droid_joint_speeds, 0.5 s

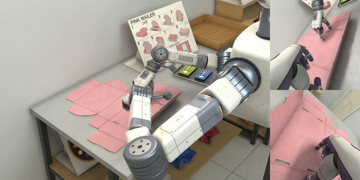R joints 39 20 -43 86 63 -74 -41, 545 -32 16, 2 0 -100, 18 98 1, 51, tips 11 1 124, 13 91 125, 6 44 73, -10 41 65, -21 39 59. L joints 37 74 -54 133 57 -44 18, 423 195 112, 11 -9 -99, -72 68 -14, 29, tips 16 -17 107, 16 -77 108, 6 -44 75, -10 -40 66, -21 -39 60. Torso joints 670. Base. Camera -240 1121 967, 49 -68 -54, -81 -59 0

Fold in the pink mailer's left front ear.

[0.00, 0.00, 0.00, 0.00, 0.00, 0.00, 0.00, 0.46, 0.000, 0.000, 0.000, 0.000, 0.000, 0.000, 0.000, 0.000, 0.000, 0.000, 0.000, 0.000, 0.000, 0.000, 0.000, -0.10, 0.10, -0.15, -0.33, 0.84, 0.32, -1.27, 0.70, 0.000, 0.000, 0.000, 0.000, 0.000, 0.000, 0.000, 0.000, 0.000, 0.000, 0.000, 0.000, 0.000, 0.000, 0.000, 0.000, 0.000, 0.000, 0.000]
